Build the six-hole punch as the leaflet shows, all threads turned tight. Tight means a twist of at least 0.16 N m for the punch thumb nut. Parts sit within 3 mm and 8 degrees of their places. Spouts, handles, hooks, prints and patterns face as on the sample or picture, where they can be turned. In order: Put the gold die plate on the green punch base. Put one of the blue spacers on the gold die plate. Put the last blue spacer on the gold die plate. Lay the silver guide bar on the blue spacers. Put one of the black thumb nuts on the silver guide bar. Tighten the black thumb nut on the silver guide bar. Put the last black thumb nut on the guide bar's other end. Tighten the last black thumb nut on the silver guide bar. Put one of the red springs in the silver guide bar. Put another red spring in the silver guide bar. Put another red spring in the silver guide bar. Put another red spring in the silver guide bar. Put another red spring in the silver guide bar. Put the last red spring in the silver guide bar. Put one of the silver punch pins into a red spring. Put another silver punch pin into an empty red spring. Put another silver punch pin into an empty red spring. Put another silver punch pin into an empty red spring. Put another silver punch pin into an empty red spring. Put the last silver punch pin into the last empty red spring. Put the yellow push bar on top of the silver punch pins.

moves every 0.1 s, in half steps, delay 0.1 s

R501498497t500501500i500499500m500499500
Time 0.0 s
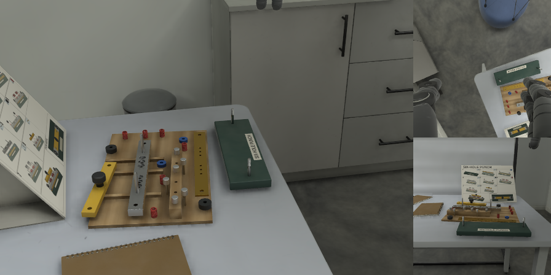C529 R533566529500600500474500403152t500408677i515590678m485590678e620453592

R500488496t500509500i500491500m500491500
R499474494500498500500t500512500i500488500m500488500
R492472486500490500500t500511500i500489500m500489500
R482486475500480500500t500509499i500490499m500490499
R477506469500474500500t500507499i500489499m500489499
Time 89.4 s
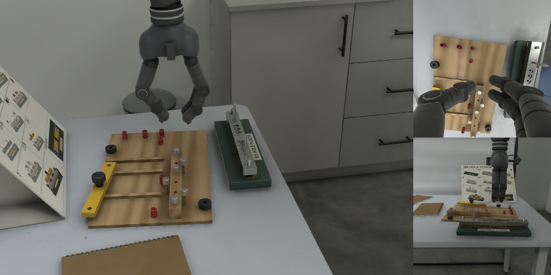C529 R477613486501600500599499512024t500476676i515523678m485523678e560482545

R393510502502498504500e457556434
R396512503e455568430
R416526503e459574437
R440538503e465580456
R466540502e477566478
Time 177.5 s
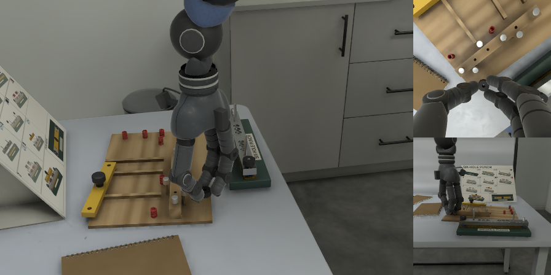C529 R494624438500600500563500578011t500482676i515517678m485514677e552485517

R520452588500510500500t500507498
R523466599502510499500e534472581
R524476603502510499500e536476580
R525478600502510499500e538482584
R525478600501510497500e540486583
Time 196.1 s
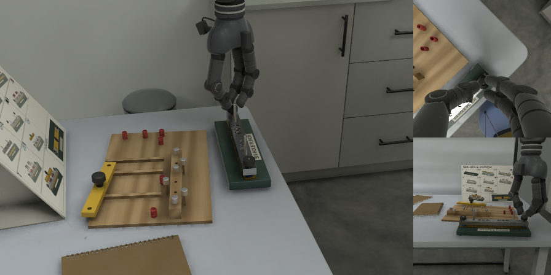C529 R508618509500600500562500578007t500485677i515515678m485514678e578484578

R502516499500486500500
R501512502500538500500
R498504501500580500500e497530517
R498504501501600502500
R499502503501604502500
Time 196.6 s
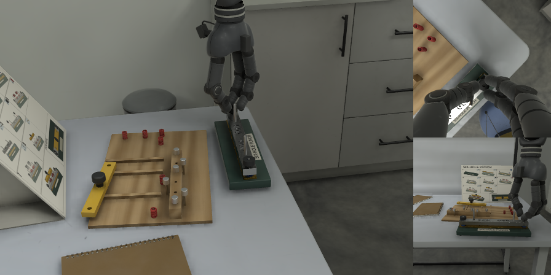C529 R508620509500600500576500564007t500484677i515514678m485514678e578486579

R499502503500606500500e497538519
R499502503500606500500i500499499
R501498502500586500500
R502490499500546500500
R501484497503498501500e500490496
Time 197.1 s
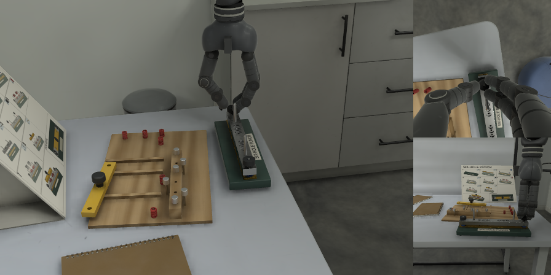C529 R508620510500600499599500486007t500484677i515514678m485515678e578493584

R500486496503446501500e501474487
R501492493500414500500e500474485
R502498495500402500500e500478485
R503498497500398500500
R505498496500398500500i500500501
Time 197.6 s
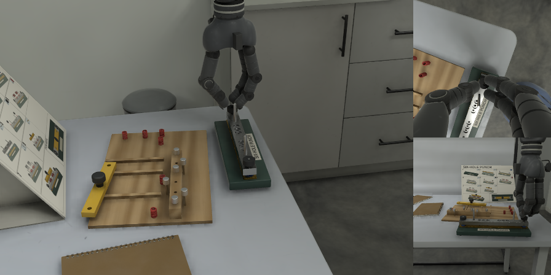C529 R507618509500600500589500545007t500485677i515514678m485514678e578488580

R505496496500400500500e499474483
R502504495500428500500
R501514497
R500514500500522500500
R500506500500570500500
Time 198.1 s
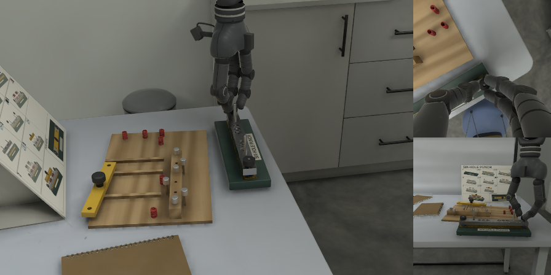C529 R508620509500600501549500587006t500485677i515513678m485514678e578483577

R500504500500596500500e498536521
R501504502500604500500i500502500
R500504500501606502500e498536521
R501502502500606500500i500503501
R501500502500596500500i500503501
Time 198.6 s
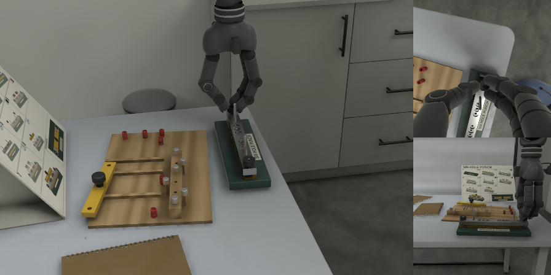C529 R508620510499600500598500519007t500484677i515513677m485515678e578490581

R500492500500560500500
R501484497500514500500e502496499
R500484496500462500500e502480490
R502490495501422502500i500499500e501476487
R503498497501404502500e497480484
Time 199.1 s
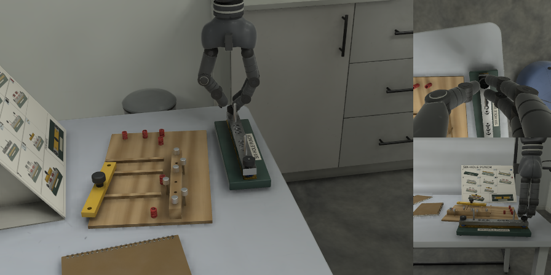C529 R507618510500600500600500504008t500485677i515515678m485514678e578491583

R503498497500400500500
R505498496500396500500e499476483
R504496494500396500500
R502500495500416500500
R503512497500456500500
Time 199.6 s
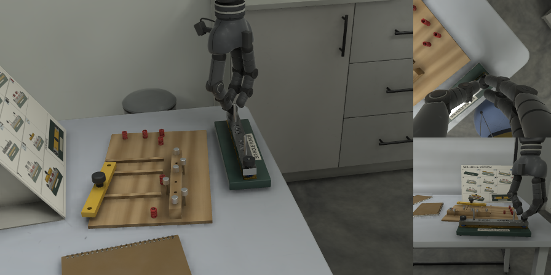C529 R508618509500600500557500582007t500485677i515514678m485514678e578484578

R502516499500506500500
R500508500500558500500e496524511
R498504501500592500500e497532517
R498504501500604500500
R501504502500604500500
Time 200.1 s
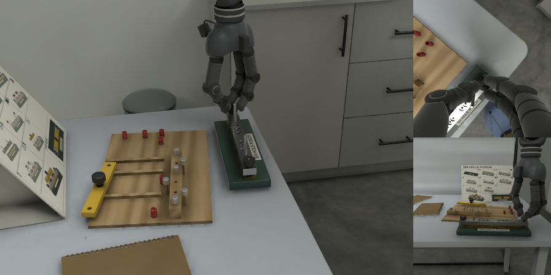C529 R508620509500600500581500558007t500484677i515513677m485514678e578486579

R501504502500604500500e497536519
R501502502500604500500i500503502
R502494499500572500500
R501486497m500498499
R500486496501476502500
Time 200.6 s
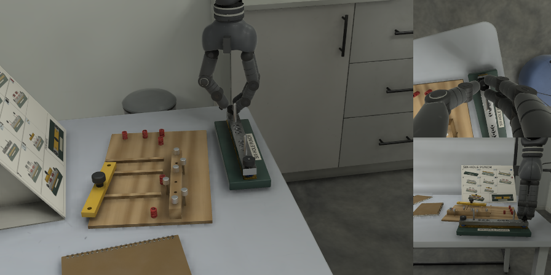C529 R508620510500600500599500484007t500484677i515514678m485515678e578494584

R502490495501430502500m500499500e501476487
R502494495500406500500i500499499e502470484
R502496495500400500500
R503498497500398500500
R505498496500396500500e499474483
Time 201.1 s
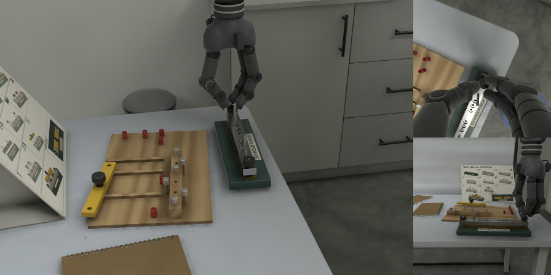C529 R508618509500600500586500551007t500485677i515514678m485514678e578488581

R505498496500406500500
R502496495500444500500
R502498499500480500500
hold
hold
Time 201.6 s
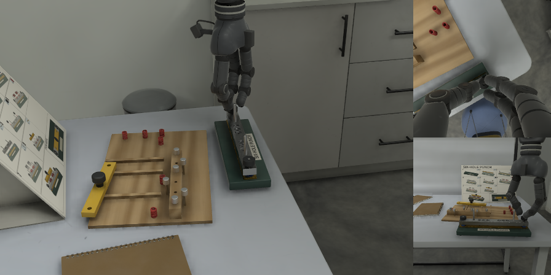C529 R508618509500600500547500588007t500485677i515514678m485514678e578483577

R500508496
R500516496501508502500
R499512498501544502500
R497506499498580501500e497532517
R498506501498600501500
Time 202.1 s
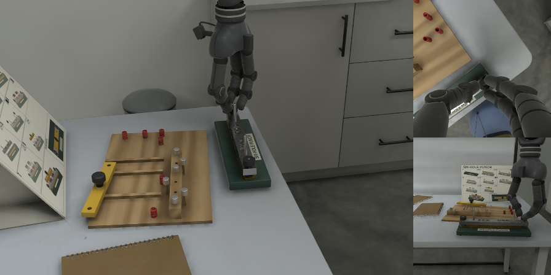C529 R508620509499600500564500577007t500485677i515513678m485514678e578485578

R498504501500604500500i500501501
R500504500500604500500e497538517
R500504500500606500500
R501500502500586500500i500501501
R502490499500546500500
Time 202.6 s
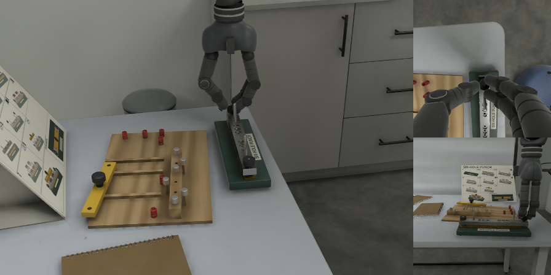C529 R507620510500600500600500495007t500485677i515513678m485514678e578493583

R501486497501496502500i500502501e504490498
R503488497501446502500i500501500e502478490
R502492495500414500500e501476487
R502496495500402500500i500499500e498478486
R502498495500398500500i500499500
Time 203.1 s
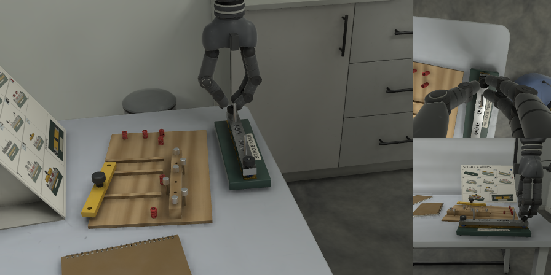C529 R507618509500600500596500527007t500485677i515515678m485514678e578490582

R505498496501398502500
R505498496501400502500e501474482
R503504497500426500500
R501512497
R500514500500524500500
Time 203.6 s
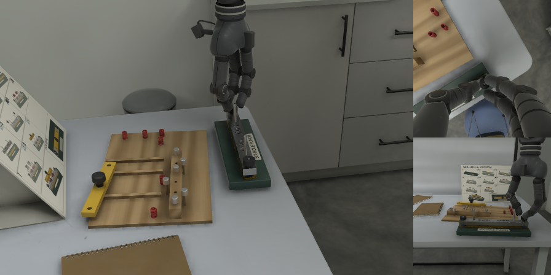C529 R508619509500600500548500588007t500485677i515514678m485514678e578483578

R498506501500570500500
R498506501500598500500i500501500m500501500e495538518
R500504500500604500500
R500502500500606500500
R501502502500606500500i500502501m500499500e500534520
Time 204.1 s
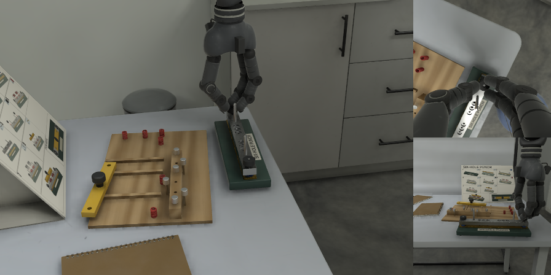C529 R508620509500600500593500537007t500485677i515513677m485515678e578489581

R501500502500596500500
R502492499500560500500
R501484497500512500500i500502501m500498500
R500484496501460502500i500502501
R502492495501422502500i500501500m500499500e501474487
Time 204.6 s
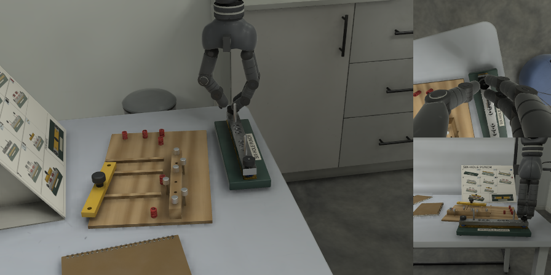C529 R507619510500600500599500490007t500485677i515515678m485514678e578494584

R502496495500404500500i500499500
R502498495500400500500
R503498497500398500500
R505498496500396500500e502472484
R505502496501416502500m500501500
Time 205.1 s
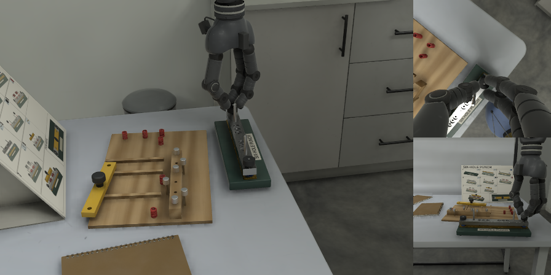C529 R508619509500600500571500571007t500485677i515514678m485513678e578487580

R503510497501456502500
R502516499500506500500
R498508501500558500500
R498504501500592500500
R500504500500604500500e497534517
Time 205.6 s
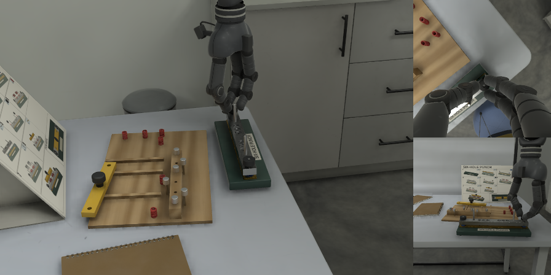C529 R508620509499600500569500572006t500485677i515512677m485515678e578486579

R500504500500606500500i500502501m500499500
R500502500500606500500i500503501
R500502500500602500500
R502496499498572501500i500503501m500498500e501520513
R501486497500530500500i500503501
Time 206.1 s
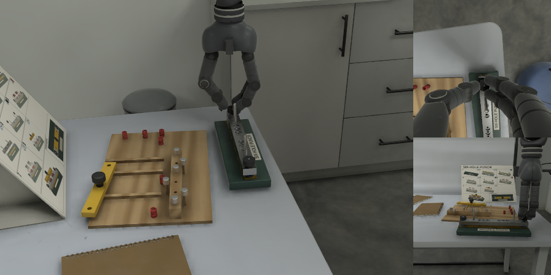C529 R507620510500600500599501490007t500485677i515513677m485515678e577494583

R502484495500476500500
R502490495500430500500i500501500
R502496495500406500500i500499500e500482489
R502498495500400500500
R502496495500398500500m500501500e502472484
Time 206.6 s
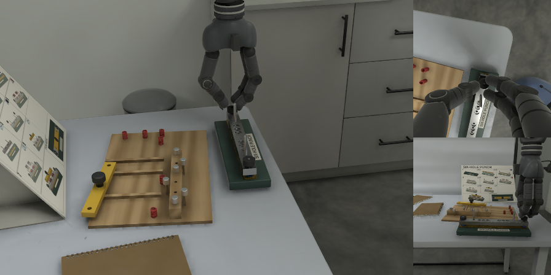C529 R508619509500600500594500535007t500485677i515515678m485513678e578491582

R503496497500398500500
R505500496501406502500
R503508497501444502500
R502514499500490500500
R500512500500544500500e495520509
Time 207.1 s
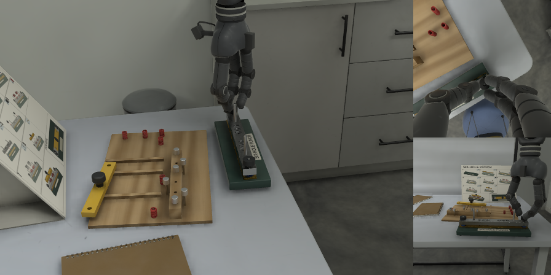C529 R508620509499600501548500588007t500485677i515514678m485514678e578485578

R498504501498584501500e495530513
R498504501500602500500
R499504503500604500500
R501504502500604500500e497538519
R501502502500602500500
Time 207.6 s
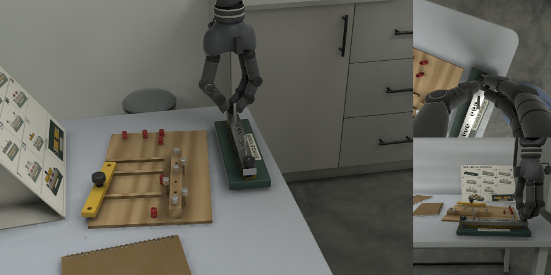C529 R507620509499600500596500530007t500484677i515513678m485515678e577491581

R501502502500584500500m500499501
R502504499500544500500
R501504497500514500500i500502501
hold
Rm500498500
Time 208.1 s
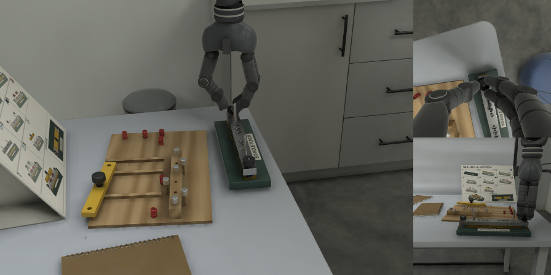C529 R507620510500600500599500483007t500484677i515513678m485515679e578496584

hold
R501498497
R501490497m500498499
R501486497501484502500i500502501e503486497
R503488497501446502500e502476490
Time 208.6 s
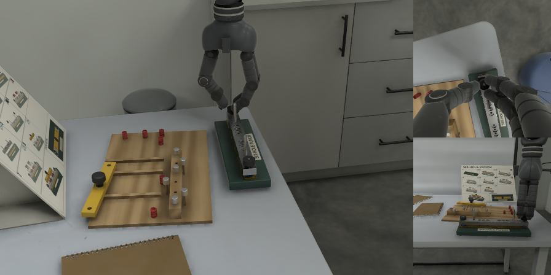C529 R507620510500600500599500484007t500485677i515515678m485514678e578495584

R502492495500414500500i500499500e501474487
R502494495500400500500e500478485
R502496495500398500500m500501500
R505496496501398502500e500476485
R505498496501398502500
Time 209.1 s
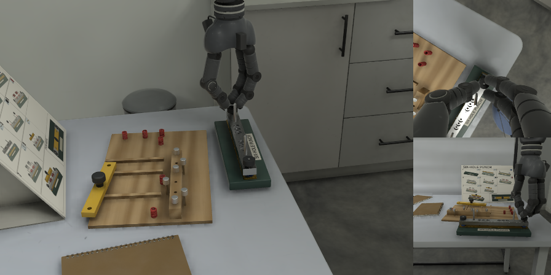C529 R508618509500600500580500561007t500485677i515514679m485513678e578488581

R503504497500426500500
R501514497
R500516500500524500500e492520501
R498506501500570500500e497526512
R498502501500596500500i500501500
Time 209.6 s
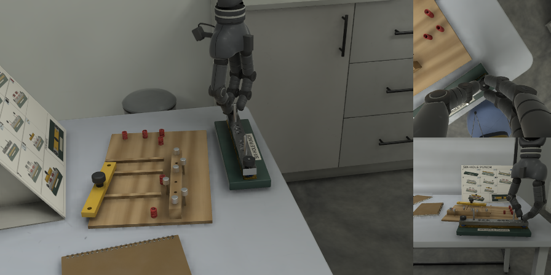C529 R508620509500600500560500580007t500484677i515513678m485514678e578486579

R500502500500604500500
R501502502500606500500e497536519
R501502502500604500500m500499501
R501500502500596500500i500502501
R502492499500560500500
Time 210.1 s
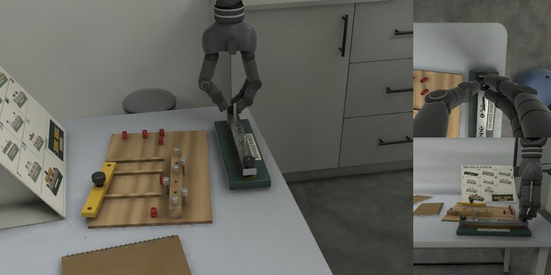C529 R508621510500600500600500501007t500484677i515513678m485515678e578493583

R501484497500516500500m500498500
R500486496501464502500e500484489
R501492493501426502500i500499500e500474485
R503496492500406500500m500500499e499474483
R502496495500400500500
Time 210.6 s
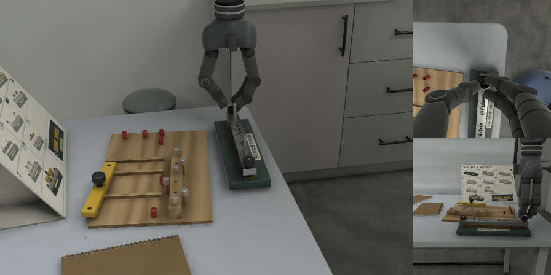C529 R507619509499600500598501520007t500485677i515515678m485513679e578492583

R503498497501396502500
R503498497501396502500i500499499e500474485
R505502496500414500500
R503508497500452500500
R502514499500500500500
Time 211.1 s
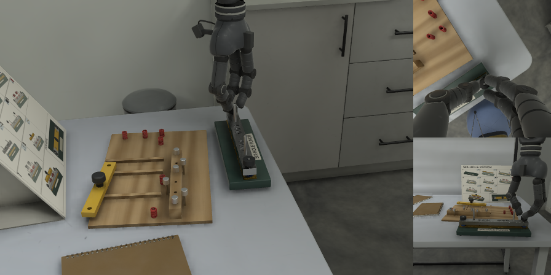C529 R508619509499600500550500587007t500485677i515515678m485514678e578485579

R498510501500552500500
R498506501500590500500e496534515
R500504500500604500500m500500501
R500502500500604500500i500502502
R500502500500604500500e497536517
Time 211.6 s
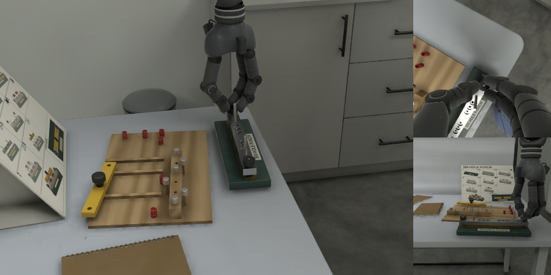C529 R508621509499600500590501544007t500484677i515513677m485515678e578490581

R500502500500602500500
R502498499500576500500m500498500
R501488497500536500500i500503502
R500486496500486500500m500498499e504488500
R502488495500438500500i500501500e503478492
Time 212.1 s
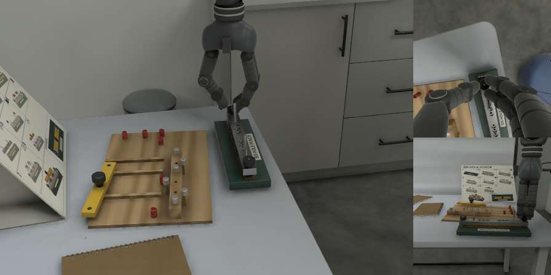C529 R507619510499600500599501485007t500485677i515515679m485514679e578495584

R502494495500410500500i500499499e501476488
R502496495500402500500m500501500
R503498497500398500500
R505496496501398502500e502472486
R505498496501402502500
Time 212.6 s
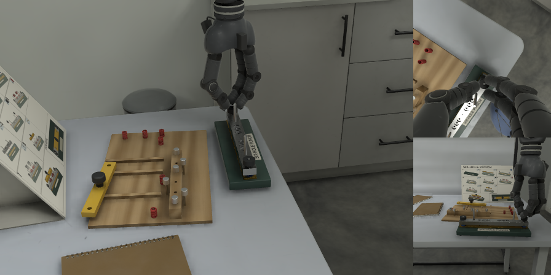C529 R508619509500600500577500564007t500485677i515514678m485514678e578489581

R502506495500434500500
R501516497500478500500
R500514500500534500500
R498506501500578500500e497530517
R498506501498600501500
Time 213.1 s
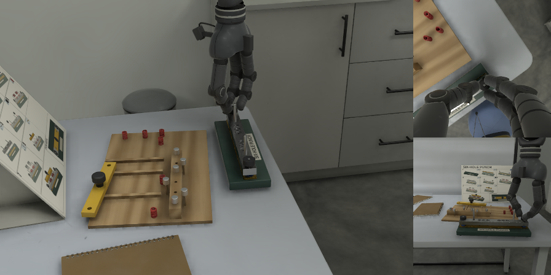C529 R508620509499600501563500578006t500484677i515513677m485514678e578486579

R500504500500604500500
R501504502500604500500i500502501e499534518
R503504501500602500500
R502500499500590500500i500503502m500499501
R502492499500552500500
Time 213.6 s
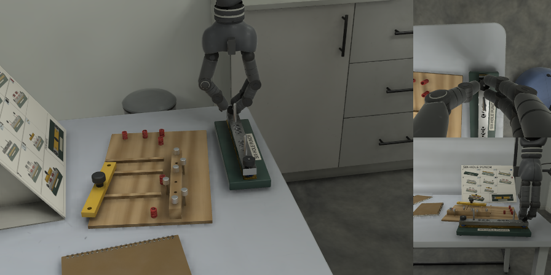C529 R508620510500600500600500498006t500484677i515512677m485514678e578494583

R501486497500506500500
R502488495500456500500i500503501e502484495
R501492493500420500500i500500499e501474488
R502496495501404502500i500499499e501474487
R502496495501398502500
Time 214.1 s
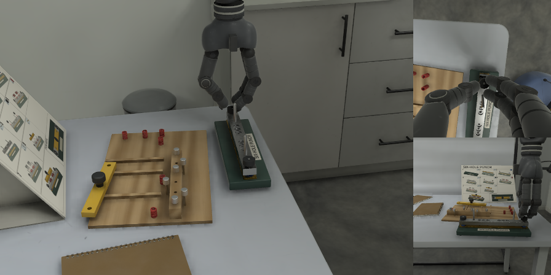C529 R507619509500600500597500524007t500484677i515515679m485514679e578492583

R503496497500398500500
R505496496500398500500m500500499e500478485
R505498496500420500500
R503498497500460500500
Rm500501500
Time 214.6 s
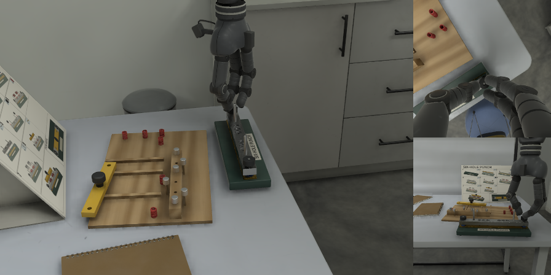C529 R508619509499600500549500587007t500485677i515514678m485513678e578485579

hold
hold
R501506497
R499516498500506500500
R498512501500542500500e494522507
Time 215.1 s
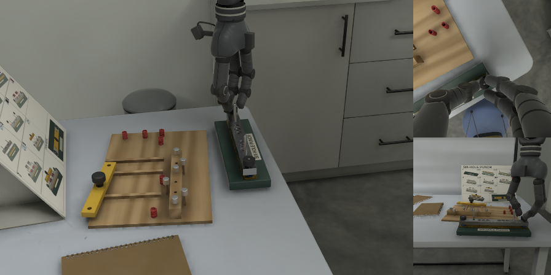C529 R508620509500600500548500588007t500485677i515514678m485514678e578485579

R498504501500580500500e498526514
R498504501500600500500m500500501
R500504500500604500500
R501502502500604500500m500499501e499534518
R501502502500602500500
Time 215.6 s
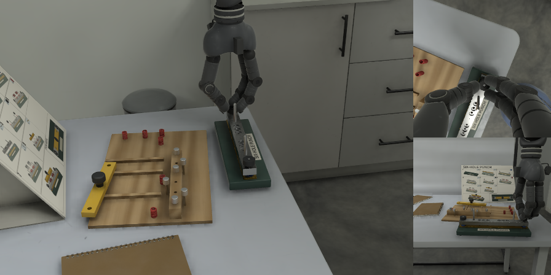C529 R507621509500600500595500531007t500484677i515514678m485515678e577492582

R501498502500584500500
R500490500500548500500
R502486499503502501500m500498500
R503486497503450501500e500480491
R502492495500416500500e501474487
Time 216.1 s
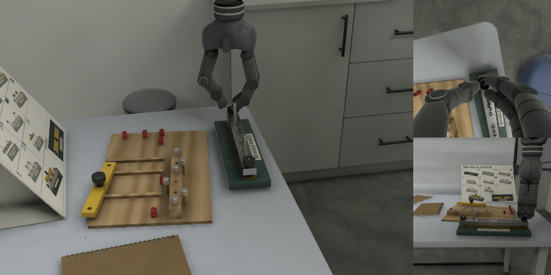C529 R507619510499600500600501491007t500485677i515514678m485515679e578495585

R502496495500402500500e500474485
R502498495500398500500m500500499
R504498494500396500500
R505496496500398500500e502472486
R503504497500424500500m500501500
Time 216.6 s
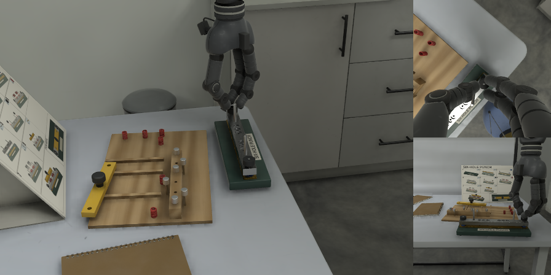C529 R508619509500600500568500573007t500485677i515514678m485513678e578488581

R501512497501464502500
R499514498500518500500
R500506500500566500500
R499504503500596500500e497536519
R499502503500604500500
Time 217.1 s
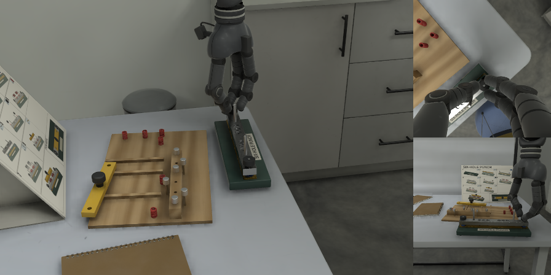C529 R508621509500600500571500570007t500484677i515513678m485514678e577488580

R500502500500606500500m500500501
R501502502500604500500e499534518
R501500502500598500500m500499501
R500492500501564502500i500501501
R502484499501522502500
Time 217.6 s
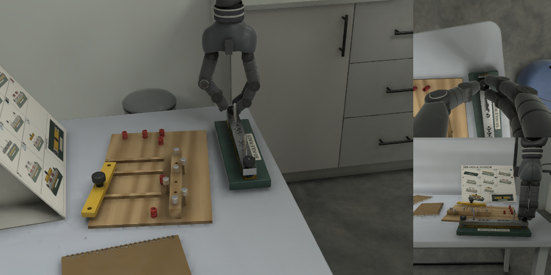C529 R507621510500600500599500488008t500484677i515514678m485516679e578495584

R501484497500470500500
R502492495502428499500m500498499e499478487
R501496493502406499500i500499499m500500499e496472482
R501496493500400500500
R503498497500398500500e501476488
